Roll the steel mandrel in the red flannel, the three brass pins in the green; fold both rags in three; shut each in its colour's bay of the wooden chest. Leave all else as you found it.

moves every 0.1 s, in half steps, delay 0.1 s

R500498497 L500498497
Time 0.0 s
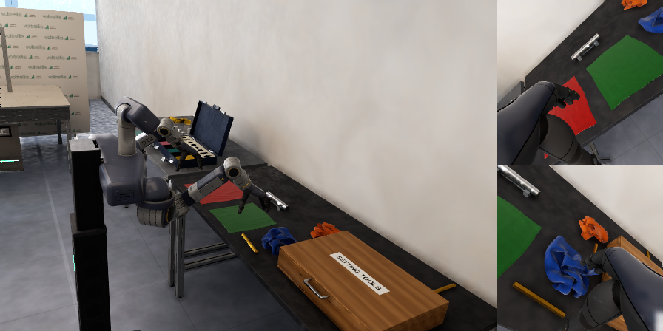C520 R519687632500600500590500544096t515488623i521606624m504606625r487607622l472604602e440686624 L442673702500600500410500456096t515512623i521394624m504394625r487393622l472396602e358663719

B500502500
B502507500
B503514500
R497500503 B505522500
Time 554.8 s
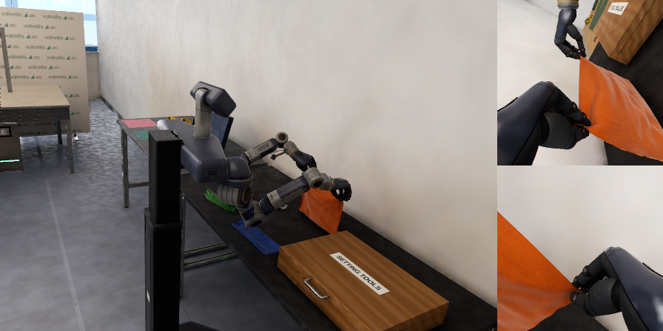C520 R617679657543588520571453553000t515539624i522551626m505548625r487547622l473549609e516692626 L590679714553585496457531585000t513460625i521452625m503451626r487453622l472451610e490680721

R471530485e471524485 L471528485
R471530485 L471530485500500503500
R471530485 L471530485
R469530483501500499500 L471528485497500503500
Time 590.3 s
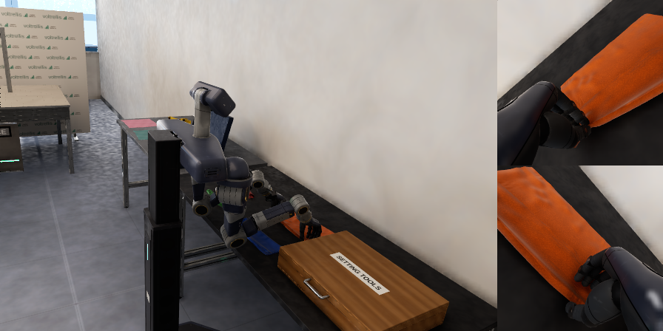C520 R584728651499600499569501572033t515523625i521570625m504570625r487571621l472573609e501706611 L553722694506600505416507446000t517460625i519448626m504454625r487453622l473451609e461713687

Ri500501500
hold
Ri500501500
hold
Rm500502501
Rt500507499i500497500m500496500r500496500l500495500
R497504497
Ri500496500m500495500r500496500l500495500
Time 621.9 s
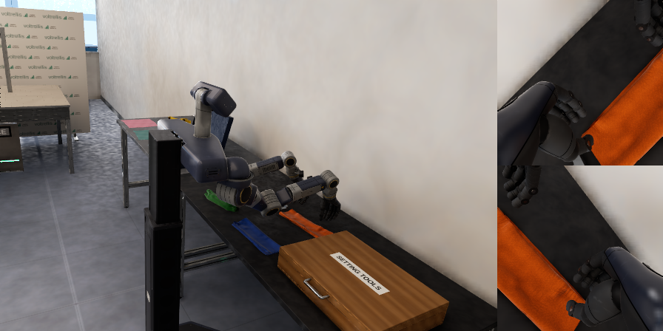C520 R606711675486599491561516578029t515525625i521569626m504568625r488568622l472571609e531679629 L580711715486599491408483465028t515475624i521431625m504432625r488431622l472429609e492689710

R484472488508498488500 L485470490508500488500
R488480489505500491500 L487480491507500493500
R493488493 L493490493
L497496497
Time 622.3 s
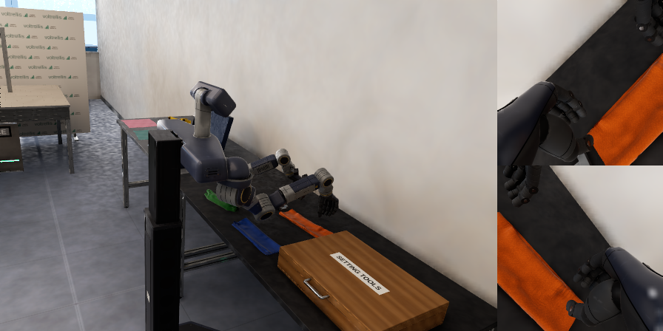C520 R604706673493600495561508579029t515525625i521569626m504568625r488568622l472571609e527682629 L578706713493600495407492464028t515475624i521431625m504432625r488431622l472429609e490691710

hold
hold
hold
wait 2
R500500500
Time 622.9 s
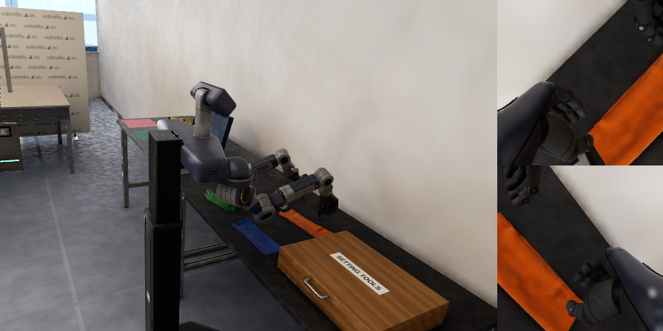C520 R604706673492600495561509579029t515525625i521569626m504568625r488568622l472571609e527682629 L578706714492600495407491464028t515475624i521431625m504432625r488431622l472429609e490691710

R501500501
R501500499
hold
hold
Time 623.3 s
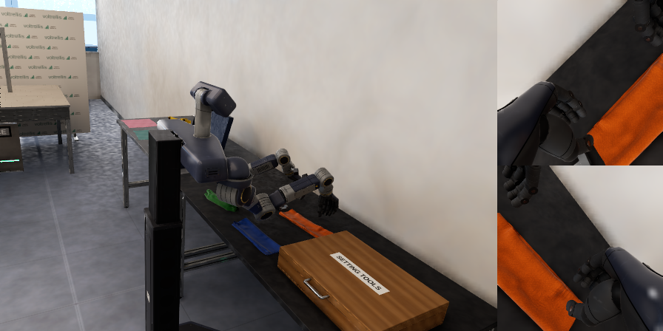C520 R604706674492600495561509579029t515525625i521569626m504568625r488568622l472571609e528682629 L578706714492600495407491464028t515475624i521431625m504432625r488431622l472429609e490691710

hold
R499494499 L498494496e499492504
R499484499e501482501 L500484497e499480504
R499468499e501466501 L499468499e500466503
R499454499e501456501 L497454497e501458501
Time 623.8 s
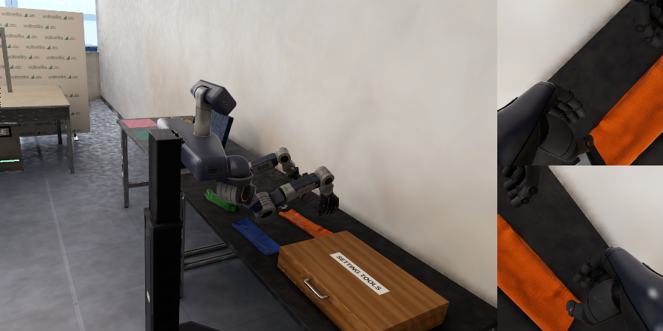C520 R604703674492600495561509579029t515525625i521569626m504568625r488568622l472571609e528678630 L578703713492600495407491464028t515475624i521431625m504432625r488431622l472429609e489687711

R497444497e504452501 L497444497e506452502
R498448496e504454501 L499448499e504454501
R500456497e503456500 L500456497e503458500
R499462499e503458500 L500460497e501460499
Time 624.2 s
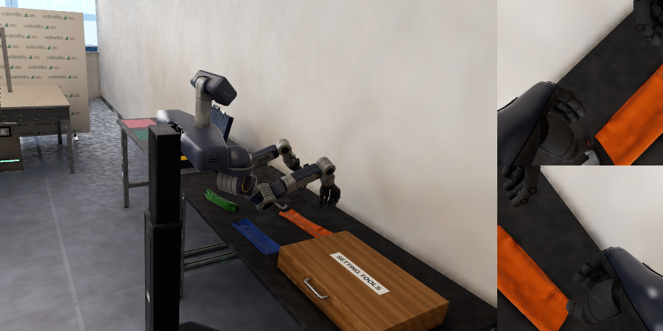C520 R604692674492600495561509579029t515525625i521569626m504568625r488568622l472571609e528668630 L578692713492600495407491464028t515475624i521431625m504432625r488431622l472429609e490677711

R499462499e501460499 L500462497e500460500
R497462497e501460499 L499462499e500460500
R498470496e500464497 L497470497e497464497
Re500478497 Le497480497
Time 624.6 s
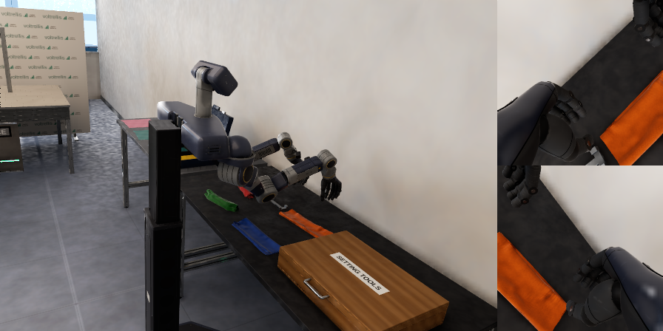C520 R604684674492600495561509579029t515525625i521569626m504568625r488568622l472571609e528660630 L578684713492600495407491464028t515475624i521431625m504432625r488431622l472429609e490669711

R499498499
L499500499
L500496500
hold
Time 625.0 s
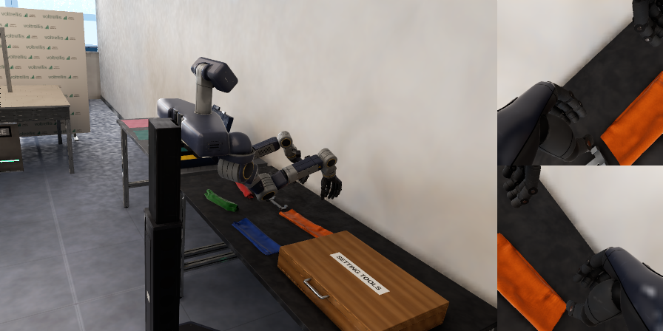C520 R604684674492600495561509579029t515525625i521569626m504568625r488568622l472571609e527659630 L578684714492600495407491464028t515475624i521431625m504432625r488431622l472429609e489668711

R497496495501500499500t500501500i500498500r500498500l500498500
R496494480503502497500t500505499i500496499m500498500
R495494461504506496500t500502500i500498500
R494490438505508494500i500499500
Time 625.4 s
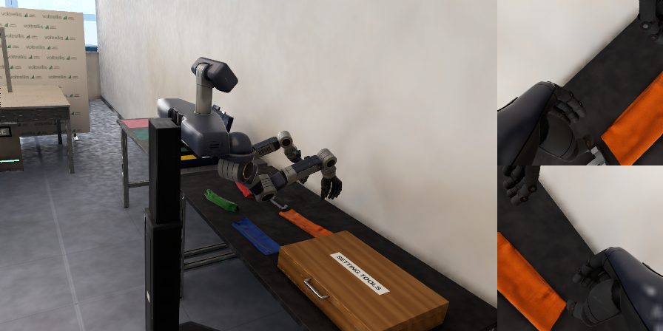C520 R604683670494600497563506578024t515528624i521566625m504567625r488567622l472569609e526662629 L578684714492600495407491464028t515475624i521431625m504432625r488431622l472429609e489668711

R491488420505510491500
R489488413506512490500
R489490413506512490500
R488492414506512490500
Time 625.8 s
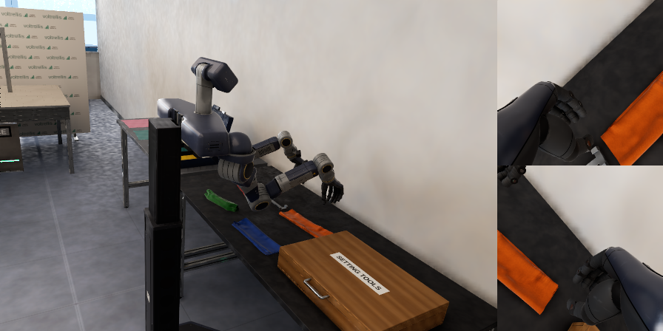C520 R602681652502600502569497572024t515527624i521566626m504567625r488567622l472569609e521671623 L578684713492600495407491464028t515475624i521431625m504432625r488431622l472429609e489668711

R485492414506512490500e479528476
R482494415506512490500
R482494415506512490500
R481494416505510491500
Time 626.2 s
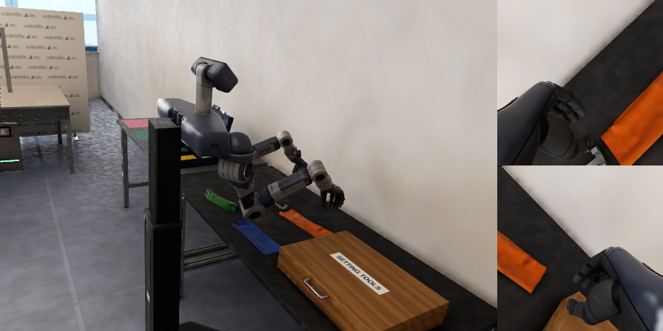C520 R599680634511599507575487565024t515527624i521566626m504567625r488567622l472569609e515678616 L578684713492600495407491464028t515475624i521431625m504432625r488431622l472429609e489668711

R481496416505510491500
R480498418506512490500
R478498419506512490500
R475498419506512490500e477522466
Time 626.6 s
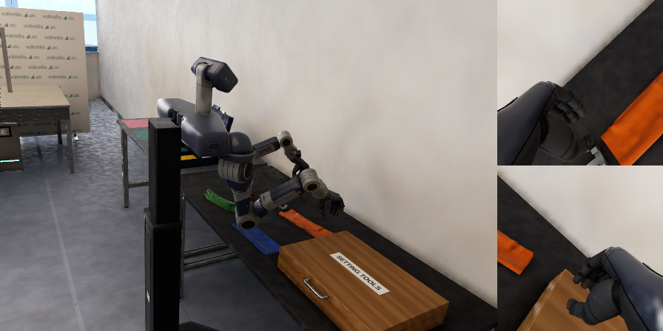C520 R595679616520598510579478557024t515527624i521566626m504567625r488566622l472569609e510684607 L578684713492600495407491464028t515475624i521431625m504432625r488431622l472429609e489668711

R475500419506510490500
R473502419506506490500
R470502417506504490500
R467504417508504488500
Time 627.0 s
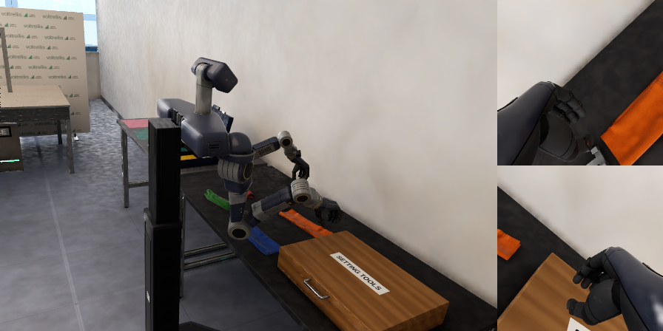C520 R591679600527595513580470552024t515527624i521566626m504567625r488566622l472569609e506688600 L578684713492600495407491464028t515475624i521431625m504432625r488431622l472429609e489668711

R467506417508504488500
R469504427506502490500
R472502441505502491500
R474504448504502493500e425492385
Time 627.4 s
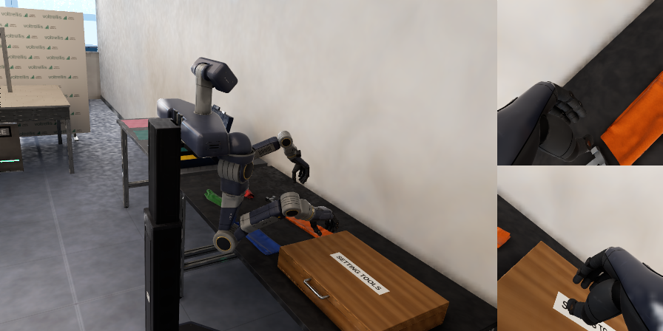C520 R584680582537591517578460548024t515527624i521566626m504567625r488566622l472569609e490693573 L578684713492600495407491464028t515475624i521431625m504432625r488431622l472429609e489668711

R470506441507502493500e423478415
R463508430508502491500
R459510423508502488500
R459510423508504488500
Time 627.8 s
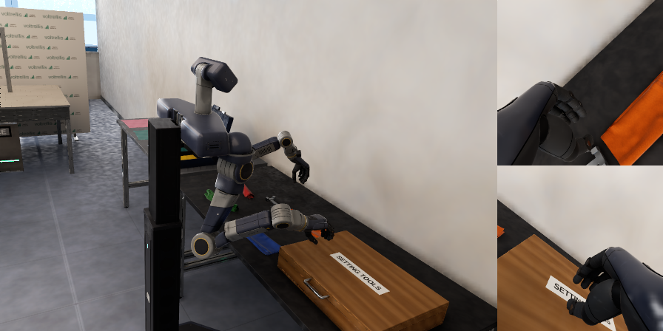C520 R577681567543588521575452545024t515527624i521566626m504567625r488566622l472569609e472687560 L578684713492600495407491464028t515475624i521431625m504432625r488431622l472429609e489668711

R463512427508504488500
R465512431508502488500
R467514435508502488500
R468516437508502488500
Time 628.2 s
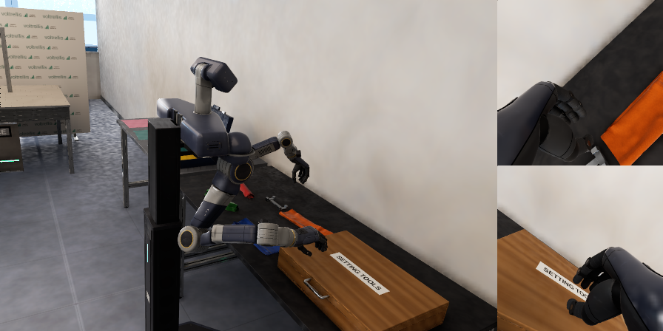C520 R570684552552582525572442539024t515527624i521566626m504567625r488566622l472569609e465684562 L578684713492600495407491464028t515475624i521431625m504432625r488431622l472429609e489668711

R470528441509500487500
R471546445510498485500
R473562449510498485500
R475574453510498485500
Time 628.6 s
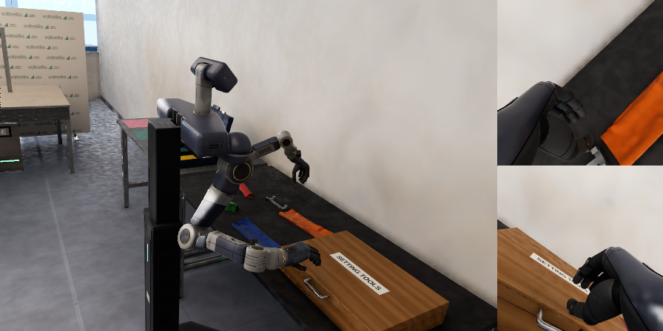C520 R564693540561573531564432535024t515527624i521566626m504567625r488566622l472569609e466685565 L578684713492600495407491464028t515475624i521431625m504432625r488431622l472429609e489668711

R481568461509498487500
R484552473506498490500
R489530485504500496500
R496510496
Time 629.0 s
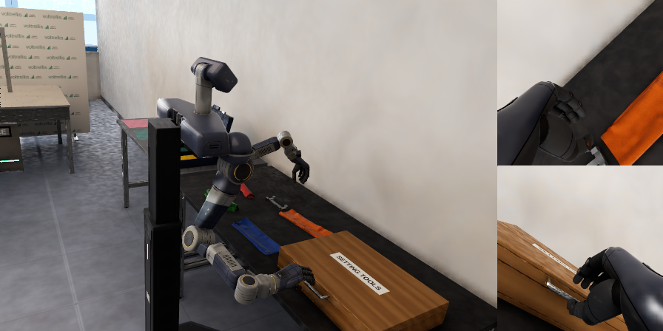C520 R561704533566566536558425531024t515527624i521566626m504567625r488566622l472569609e469687565 L578684713492600495407491464028t515475624i521431625m504432625r488431622l472429609e489668711

hold
hold
R499500499
hold
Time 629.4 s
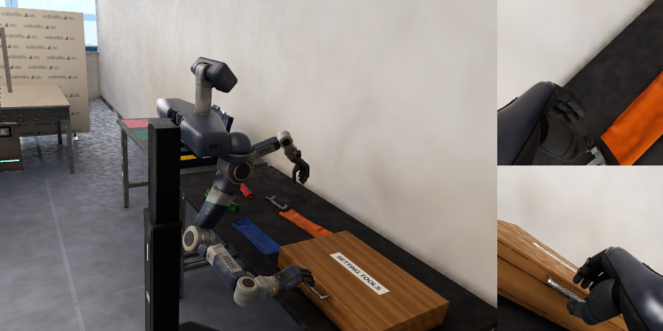C520 R561705534566566536559425531024t515527624i521566626m504567625r488566622l472569609e469687565 L578684713492600495407491464028t515475624i521431625m504432625r488431622l472429609e489668711

hold
R501502501
R506506505
R513512509500498500500
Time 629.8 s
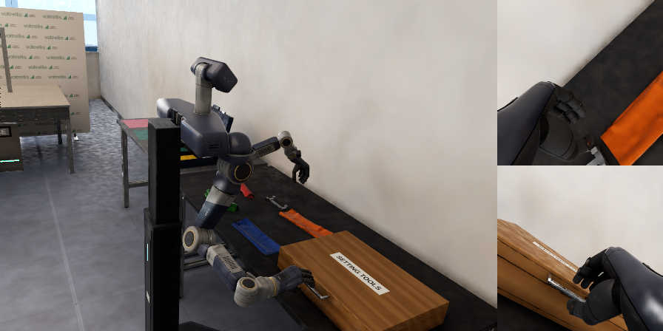C520 R562705534566566536559425531024t515527624i521566626m504567625r488566622l472569609e469687565 L578684713492600495407491464028t515475624i521431625m504432625r488431622l472429609e489668711

R516514509
R516514509499500501500
R516514509
R516514509
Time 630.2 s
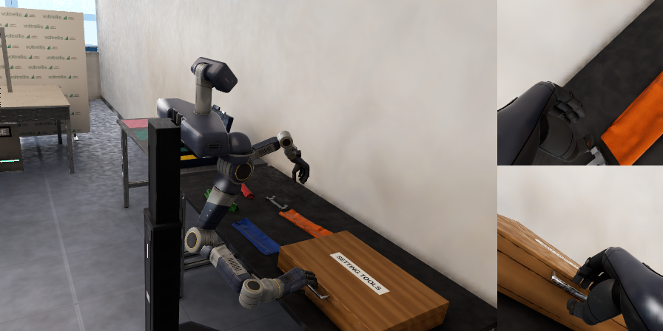C520 R566709536565567536559426532024t515527624i521566626m504567625r488566622l472569609e472688565 L578684713492600495407491464028t515475624i521431625m504432625r488431622l472429609e489668711

R515514510
R513516509
R513514509
R510512506
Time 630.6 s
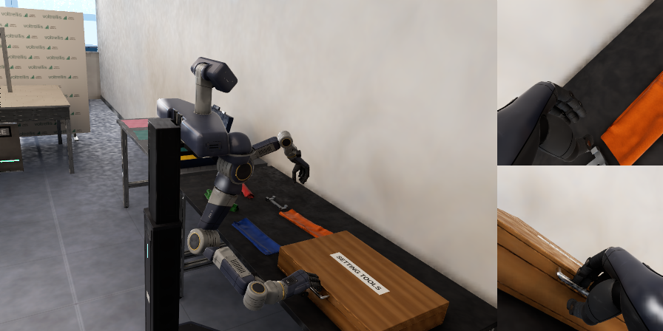C520 R569712538565567536559426532024t515527624i521566626m504567625r488566622l472569609e474689565 L578684713492600495407491464028t515475624i521431625m504432625r488431622l472429609e489668711

R506508502
hold
hold
R499500501
hold
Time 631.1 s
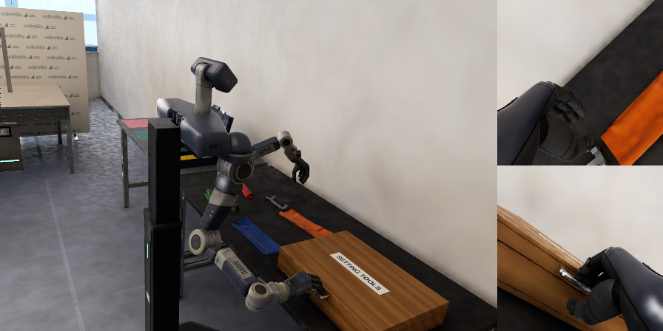C520 R571714539565567536559426532024t515527624i521566626m504566625r488566622l472569609e475689565 L578684713492600495407491464028t515475624i521431625m504432625r488431622l472429609e489668711

Rt500505500i500494500m500495500r500494500l500495500
R500498500
R501496501t500505500i500494500m500495500r500494500l500495500
Rt500505500i500494500m500495500r500494500l500495500
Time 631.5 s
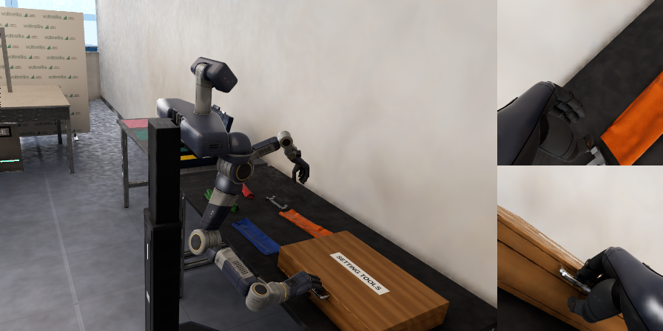C520 R571713539565567536559426532015t515532624i521561626m504562625r488561622l472564609e475689565 L578684713492600495407491464028t515475624i521431625m504432625r488431622l472429609e489668711

R500498503t500504500m500495500l500495500
R500496503t500505500m500495500l500495500
R501496501t500503499i500497499m500499499
Rt500509497i499495498m500498499l501498500
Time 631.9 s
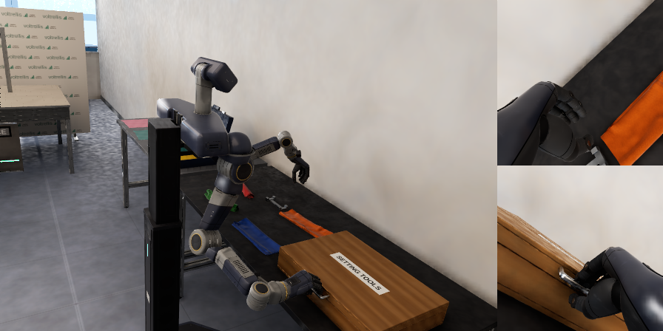C520 R572713539565567536559426532005t516537624i521556626m504556625r488556622l472559609e475689566 L578684713492600495407491464028t515475624i521431625m504432625r488431622l472429609e489668711

R499498501t499501500i500500499m500499500
R499498501
Rt500496502i500502501
Rt500499501i500501501
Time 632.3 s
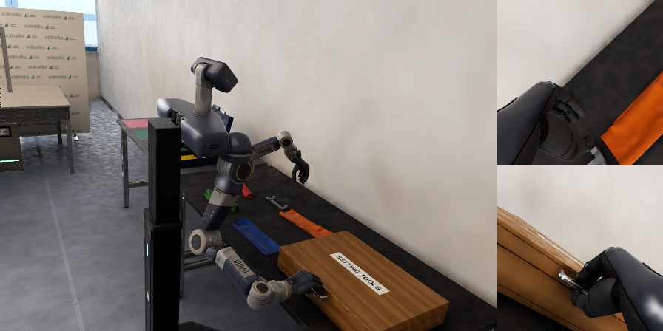C520 R572713539565567536559426532004t515537625i521556625m504556625r488556622l473558609e475689566 L578684713492600495407491464028t515475624i521431625m504432625r488431622l472429609e489668711

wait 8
R497498500
R499494501
R499490501
R497488500
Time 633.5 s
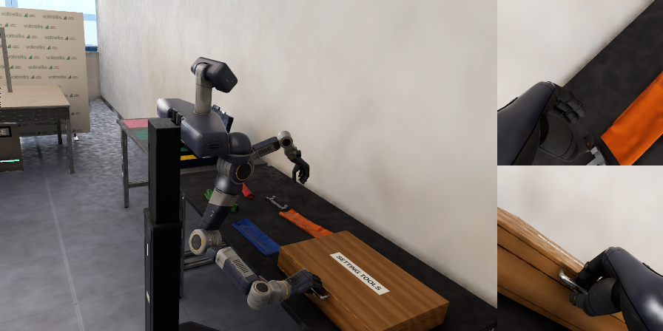C520 R572712540565567536559426532003t515538625i521556626m504555625r488556622l473558609e475689566 L578684713492600495407491464028t515475624i521431625m504432625r488431622l472429609e489668711

R497488500t500501499m500501500
R499486501
R499484501500500497500e494498495
R499484501t501507498
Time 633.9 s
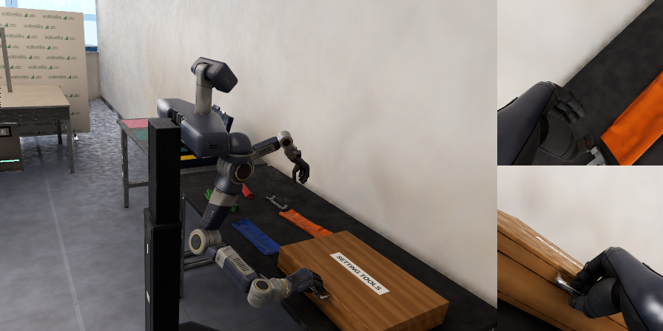C520 R572710540565567536559426532009t515532626i521556626m504556625r488556622l473558609e474689566 L578684713492600495407491464028t515475624i521431625m504432625r488431622l472429609e489668711

R497484500t501509498
R497484500t501510497
R499486501t501511497
R499486501
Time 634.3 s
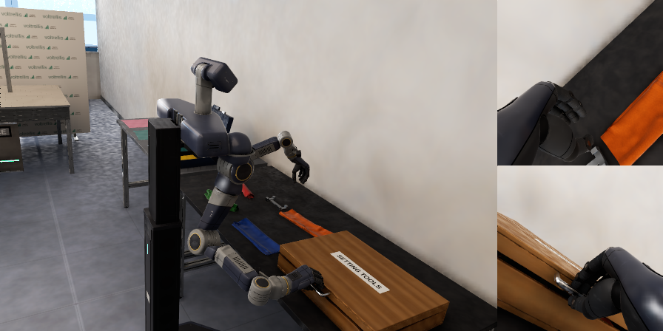C520 R572707540566567535558425532007t515534625i521556626m504556625r488556622l473558609e473689565 L578684713492600495407491464028t515475624i521431625m504432625r488431622l472429609e490668711

R499484501t500510497
R499486501t500510497
R499488501t500510497
Rt501510497
